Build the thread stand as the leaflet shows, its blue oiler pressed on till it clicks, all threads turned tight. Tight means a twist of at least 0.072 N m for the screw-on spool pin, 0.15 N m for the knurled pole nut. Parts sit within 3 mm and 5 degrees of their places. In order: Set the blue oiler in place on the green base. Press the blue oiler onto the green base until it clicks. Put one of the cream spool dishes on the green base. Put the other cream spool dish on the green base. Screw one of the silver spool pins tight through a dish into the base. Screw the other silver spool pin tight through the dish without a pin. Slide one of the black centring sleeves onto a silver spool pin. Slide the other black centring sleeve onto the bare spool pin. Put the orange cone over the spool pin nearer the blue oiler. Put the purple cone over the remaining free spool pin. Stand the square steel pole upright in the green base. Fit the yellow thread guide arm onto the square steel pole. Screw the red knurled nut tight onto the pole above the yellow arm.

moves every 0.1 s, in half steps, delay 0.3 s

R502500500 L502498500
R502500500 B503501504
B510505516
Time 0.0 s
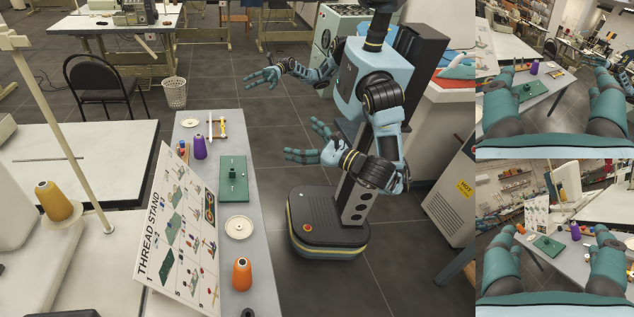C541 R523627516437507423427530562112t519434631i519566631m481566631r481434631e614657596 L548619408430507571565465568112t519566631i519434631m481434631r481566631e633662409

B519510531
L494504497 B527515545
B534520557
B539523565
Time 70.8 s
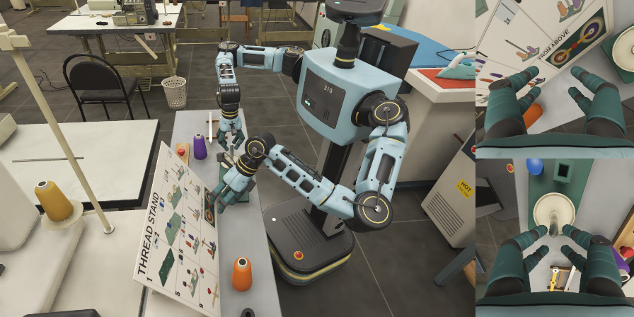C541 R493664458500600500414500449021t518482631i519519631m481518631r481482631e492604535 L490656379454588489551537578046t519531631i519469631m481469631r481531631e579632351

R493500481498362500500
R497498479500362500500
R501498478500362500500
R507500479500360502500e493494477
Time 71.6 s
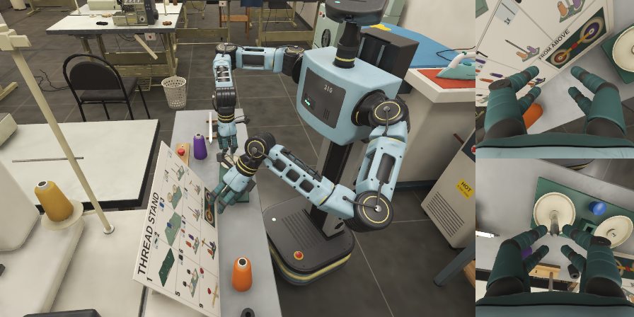C541 R491664451500600500552500415021t518482631i519519631m481518631r481482631e490603528 L490656379454588489551537578046t519531631i519469631m481469631r481531631e580631351

R523500495498362500500e497496492
R524500499500362502500e499496494
R524500503500362502500e500496502
R523498507500362500500
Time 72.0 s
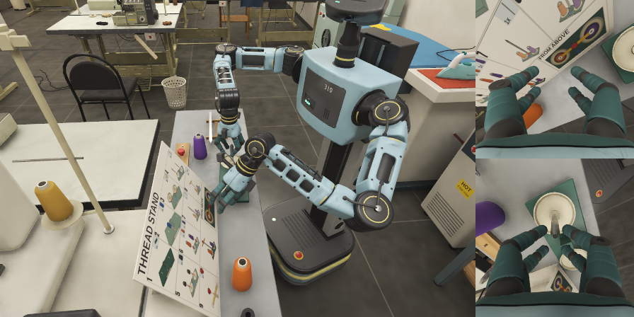C541 R494664449500600500598500482021t518482631i519519631m481518631r481482631e489602526 L490656379454588489551537578046t519531631i519469631m481469631r481531631e580631351

R520498513500362500500
R518498517500362500500t500505500i500494500m500495500r500505500
R513500520500360500500
R509500520500368500500t500505500i500494500m500495500r500505500e502498516
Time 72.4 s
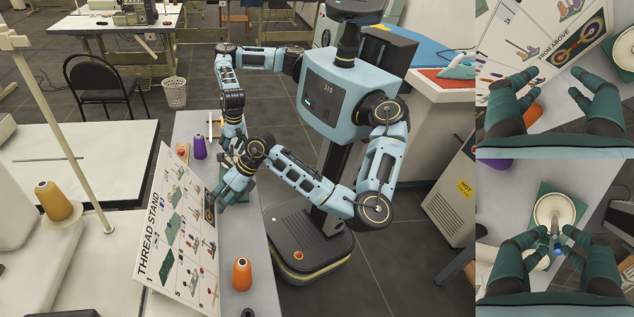C541 R498664450500600500579500562021t518482631i519519631m481518631r481482631e490602526 L490656379454588489551537578046t519531631i519469631m481469631r481531631e580631351

R506500515500408500500t500505500i500494500m500495500r500505500e504496513
Rt501500500i500494500m500495500r500505500e501496504
R504498503500484500500i500499499m500495500r500505500
Rt500500499m500495500r500505500
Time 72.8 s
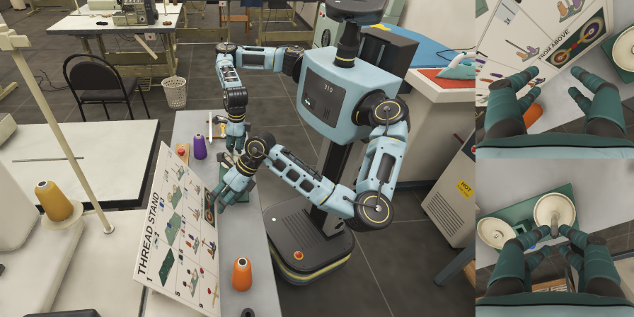C541 R500664453500600500514500599011t518487631i519513632m481513631r481488631e490602529 L490656379454588489551537578046t519531631i519469631m481469631r481531631e580631351

Rm500495500r500505500
Rt499504499i500493498m500497499r500503499
R500500500500510500500t500508497i500485494m500491495r500509495
R499500494500548500500t500512495i500478491m500484491r500516491
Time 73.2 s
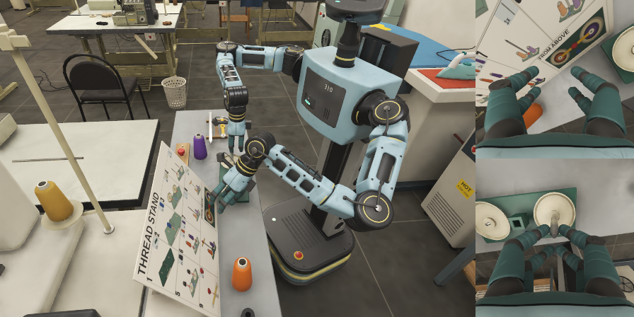C541 R500664454500600500507500600011t519486631i519513632m481507631r481493631e490602529 L490656379454588489551537578046t519531631i519469631m481469631r481531631e580631351

R496500487500592500500t500513494i500478489m500483490r500517490
R492498483500622500500i500479490e494502483
R488498482500634500500e496498483
R484498486500638500500e498498486
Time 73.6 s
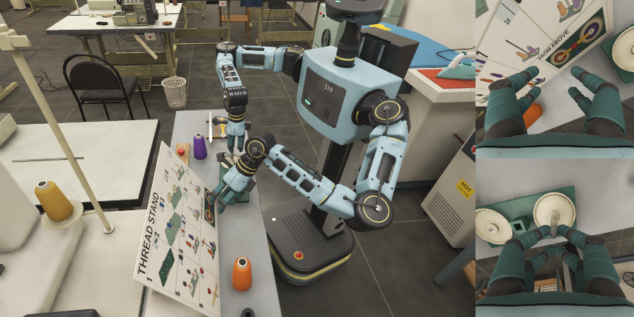C541 R500664453500600500531500595007t518488631i519511631m481506630r481495630e490602528 L490656379454588489551537578046t519531631i519469631m481469631r481531631e580631351

R481498489500640500500e497500490
R481500493500640500500e499502494
R478500497500638502500e498500498
R477498503500638502500
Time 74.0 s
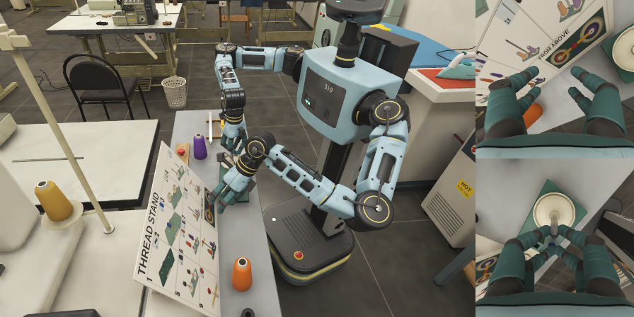C541 R497664450501600500591499541007t518488630i519511631m481505630r481495630e489602526 L490656379454588489551537578046t519531631i519469631m481469631r481531631e580631351

R479498507500638500500
R480500511500638500500
R484500516502638500500
R487498520502638500500e502496516
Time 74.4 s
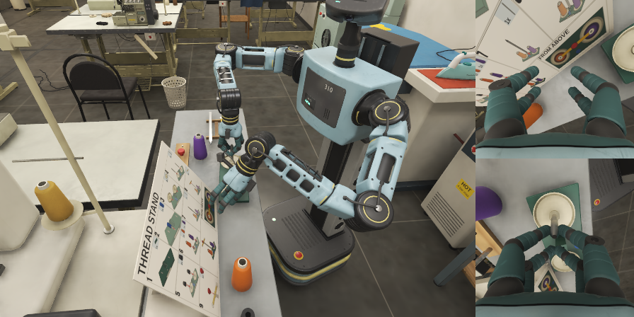C541 R493664450500600500587499450007t518488630i519511631m481505630r481495630e490603526 L490656379454588489551537578046t519531631i519469631m481469631r481531631e580631351

R491498523502640500500
R495498523500640500500
R501500524500638500500
R505500525500638500500
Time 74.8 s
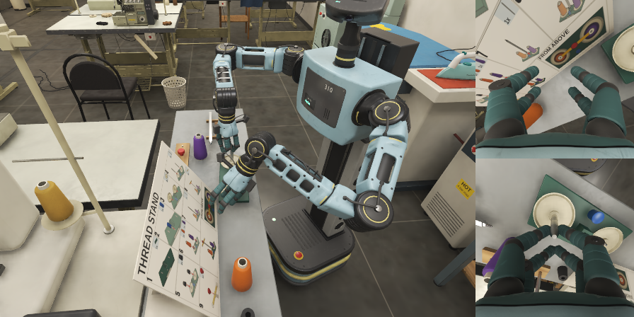C541 R491664452500600500530500405007t518488630i519511631m481505630r481495630e490603529 L490656379454588489551537578046t519531631i519469631m481469631r481531631e580632351

R509498523502638500500t500512495i499479489e504498515
R513498520502640500500i499479489e504494515
R518498517500638500500i499479489
R520500513500638500500i499479489
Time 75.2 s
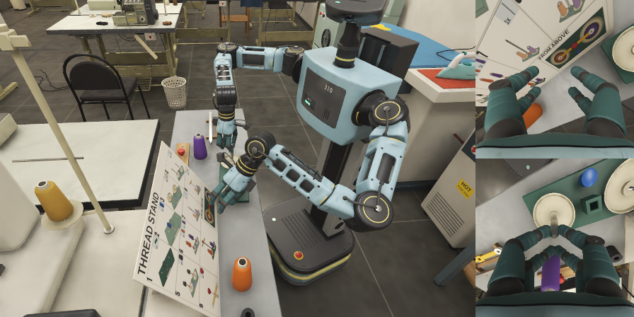C541 R491664456500600500449500414007t518488630i519511631m481505630r481495630e491604533 L490656379454588489551537578046t519531631i519469631m481469631r481531631e580632351

R523500509500638500500i498479489
R523498505500640500500i498479489
R524498499500640498500i498479490e499500496
R523500495500640498500i498479490e497498492
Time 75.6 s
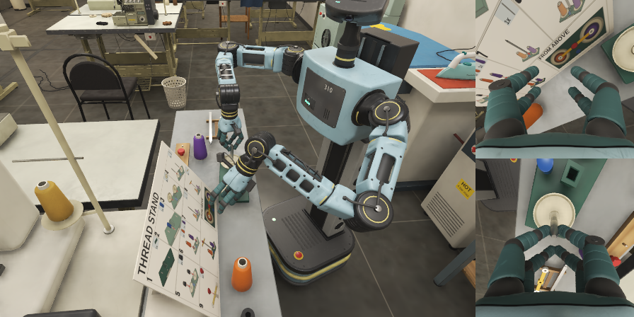C541 R494664458500600500402500481007t518488630i519511631m481505630r481495630e492604535 L490656379454588489551537578046t519531631i519469631m481469631r481531631e580631351

R520500491500630500500i498479490
R513500494500592500500i498479489
R508498497500548500500i498479489
Ri498479489
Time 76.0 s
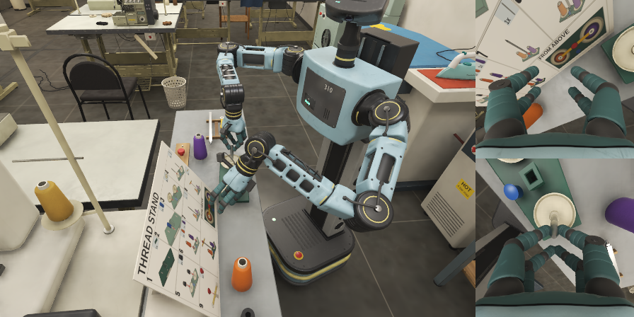C541 R498664457500600500425500566007t518488630i519511631m481505630r481495630e491604534 L490656379454588489551537578046t519531631i519469631m481469631r481531631e580631351

Ri498479490
Ri498479490
Rt500509497i498484493m500488494r500512494
Rt500503499i499494498m500496498r500504498
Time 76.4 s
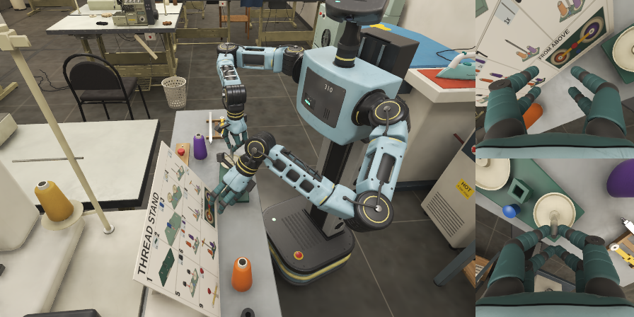C541 R499664457500600500434500575008t518487631i519511631m481506630r481494630e491604533 L490656379454588489551537578046t519531631i519469631m481469631r481531631e580631351

Rt500499500i500501500m500501500r500499500
Rt500497500i500503500m500503500r500497500
Rt500495500i500505500m500505500r500495500
Rt500494500i500506499m500509500r500491500
Rt500496500m500509501r500491501
Rt501500500i500503500
R500500500500492500500t500502500i500501500
R495500505500454500500m500502500r500498500
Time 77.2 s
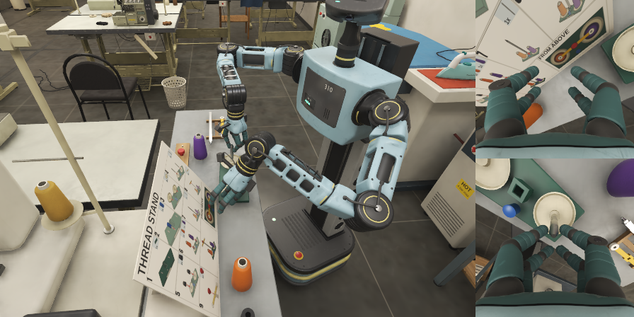C541 R499664457500600500434500575019t518481631i519517631m481512630r481488630e491604533 L490656379454588489551537578046t519531631i519469631m481469631r481531631e580631351

R489500508500408500500
R484500510500376500500r500499500e502496512
R481498507500364500500e501492506
R479498503498362500500e501492506
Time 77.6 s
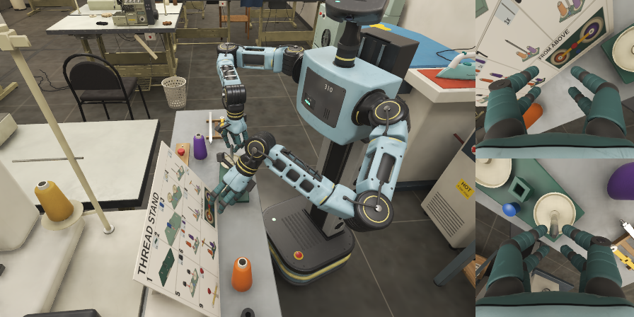C541 R498664458500600500423500564020t519482631i519518631m481517631r481483631e491604534 L490656379454588489551537578046t519531631i519469631m481469631r481531631e580631351

R480500499498362500500
R480500495500362500500
R483500491500360502500
R486498486500360502500e494494483
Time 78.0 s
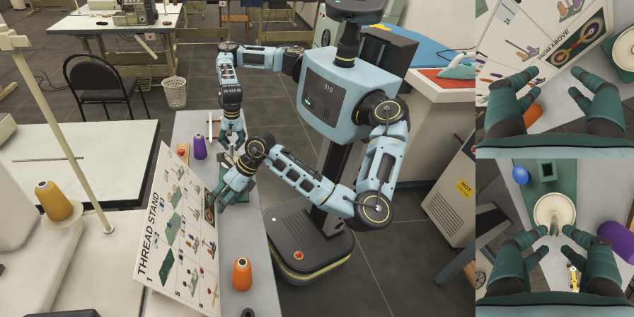C541 R494664459500600500401500489020t518482631i519518631m481518631r481482631e492603535 L490656379454588489551537578046t519531631i519469631m481469631r481531631e580631351

R488498482500362500500
R493498481500362500500
R497498479498362500500
R503500480498360500500e495498479
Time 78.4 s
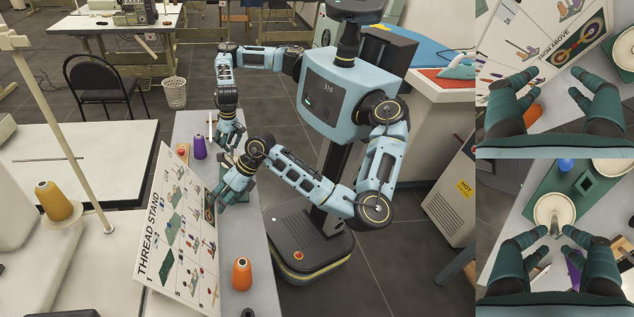C541 R491664457500600500443500418020t518482631i519518631m481518631r481482631e491603532 L490656379454588489551537578046t519531631i519469631m481469631r481531631e580631351

R507500479498360500500e495498479
R511498481500362502500e495496477
R515498482500362502500e495496479
R518498486500362502500
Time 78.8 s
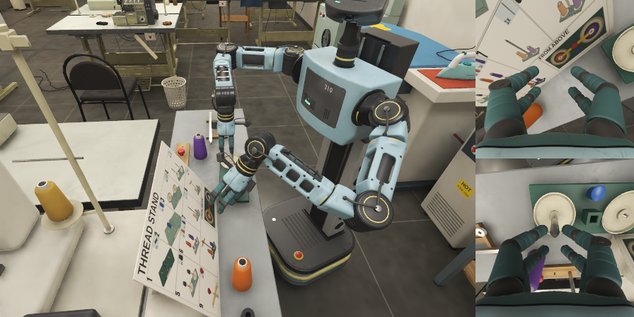C541 R491664453501600500523500403020t518482631i519518631m481518631r481482631e490603529 L490656379454588489551537578046t519531631i519469631m481469631r481531631e580631351

R522500491500362500500
R523500495500362500500
R524500499500360500500e499498496
R524498503498360500500e500496500
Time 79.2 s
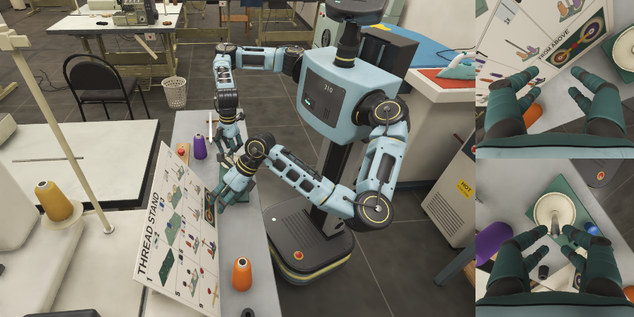C541 R493664450500600500588500452020t518482631i519518631m481518631r481482631e490603526 L490656379454588489551537578046t519531631i519469631m481469631r481531631e580631351

R523498507498362500500e499496504
R520500513500362500500e501498508
R518500517500362500500t500505500i500495500m500495500r500505500e504498513
R513498520500362500500e502500514
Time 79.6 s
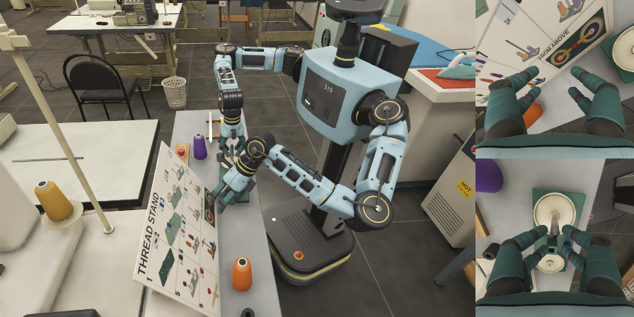C541 R497664450500600500594500534020t518482631i519518631m481518631r481482631e490602526 L490656379454588489551537578046t519531631i519469631m481469631r481531631e580631351

R509498520500368500500t500505500i500495500r500505500e504498517
R506498515500408500500t500501500i500495500m500495500r500505500
R505500509500452500500t500499500i500495500m500495500r500505500
Ri500499500r500505500
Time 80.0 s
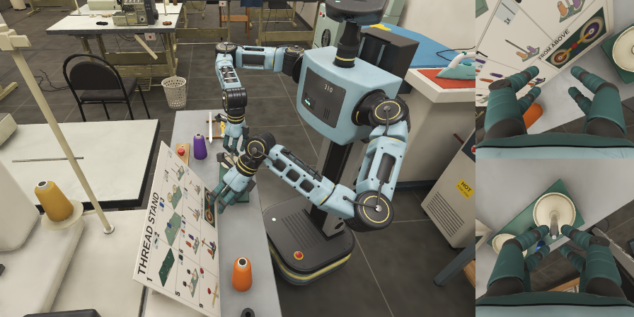C541 R499664453500600500528500596012t518486631i519514631m481514631r481487631e490602528 L490656379454588489551537578046t519531631i519469631m481469631r481531631e580631351

Rm500495500r500505500
Rm500495500r500505500
Rm500495500
Rt500505498i500492497m500495497r500506497
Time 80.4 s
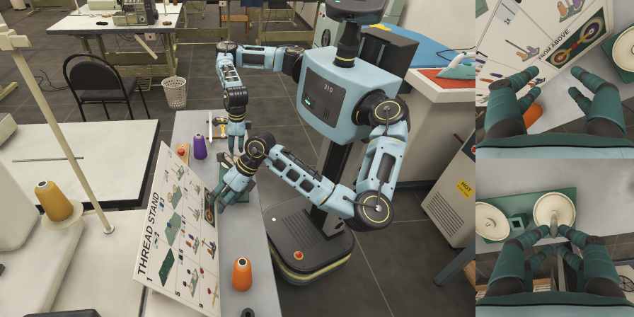C541 R500664454500600500507500600012t518485631i519512632m481509631r481491631e490602529 L490656379454588489551537578046t519531631i519469631m481469631r481531631e580631351

Rt500510496i500485493m500488493r500512493
Rt500513494i500479490m500483489r500518489
R500498498500508500500
R499498492500548500500t500512495m500484491
R496498485500592500500
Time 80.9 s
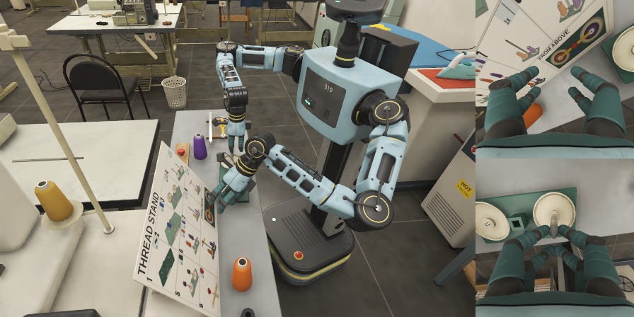C541 R500664454500600500507500600008t518487630i519511631m481506630r481495630e490602529 L490656379454588489551537578046t519531631i519469631m481469631r481531631e580631351

R492498483500622500500r500516491
R488498482500634502500e496500485
R484498486500638502500e496496485
R481498489500638500500e498496488
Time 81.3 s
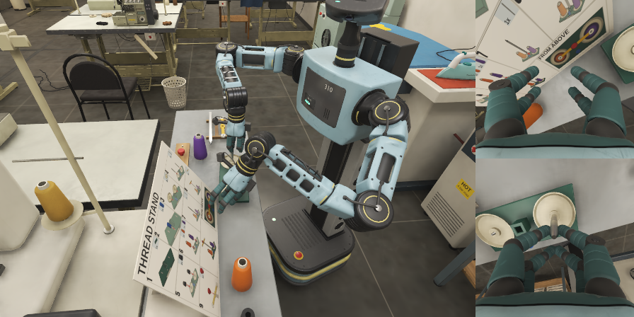C541 R499664452501600500540500591008t518487630i519511631m481506630r481495630e490603527 L490656379454588489551537578046t519531631i519469631m481469631r481531631e580631351

R479498493500640500500
R478498499500638500500
R477498503502638500500
R479498507502638500500e499498506
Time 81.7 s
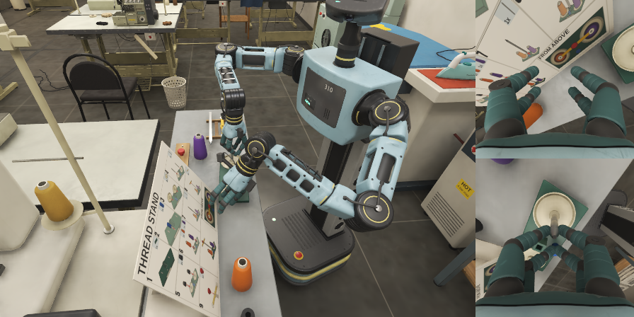C541 R497664450500600500595500532008t518488630i519511631m481506630r481495630e489602525 L490656379454588489551537578046t519531631i519469631m481469631r481531631e580631351

R480498513502640500500
R484498516500640502500
R487498520500638502500
R491498523500638500500e504498517
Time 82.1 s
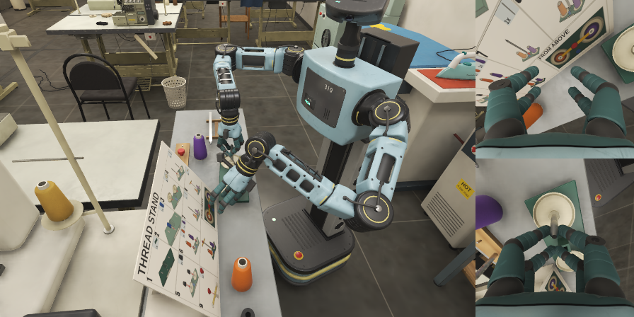C541 R493664450501600500587500450008t518488630i519511631m481506630r481495630e490603526 L490656379454588489551537578046t519531631i519469631m481469631r481531631e580632351

R495498523500638500500
R501498524502638500500
R505498525500638500500
R509498523500638498500
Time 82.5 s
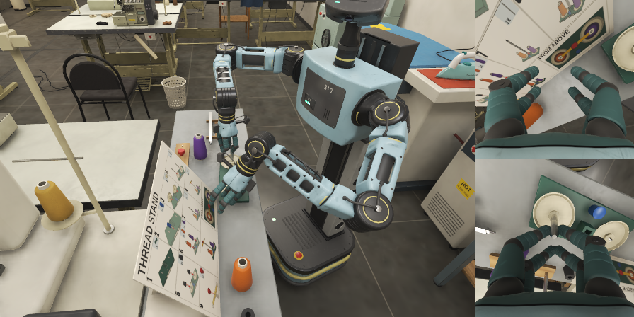C541 R491664453500600500520500402008t518488630i519511631m481506630r481495630e490603530 L490656379454588489551537578046t519531631i519469631m481469631r481531631e580631351

R513498520500640500500e504498515
R518498517502640500500
R520498513502640500500
R523498509500638498500
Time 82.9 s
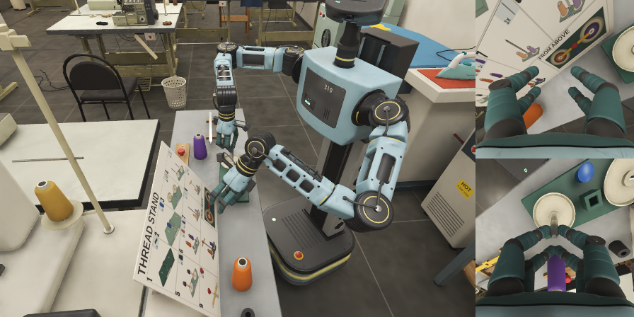C541 R491664457500600500440500420008t518488630i519511631m481506630r481495630e491604534 L490656379454588489551537578046t519531631i519469631m481469631r481531631e580631351

R524498503500638500500
R524498499500638500500e499500496
R523498495500640500500e497498492
R520498491500632500500e496498487
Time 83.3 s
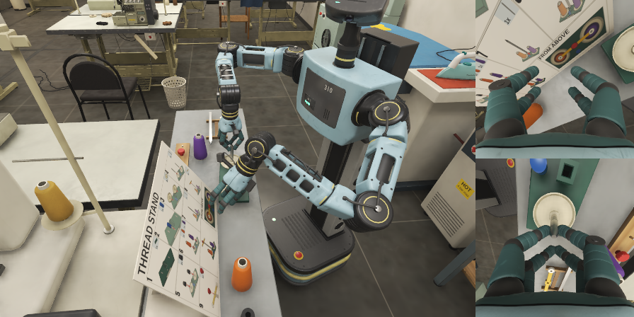C541 R495665459500600500400500502007t518487630i519511631m481506630r481495630e492604535 L490656379454588489551537578046t519531631i519469631m481469631r481531631e580632351

R513498492500592500500
R507498497500548500500
hold
hold
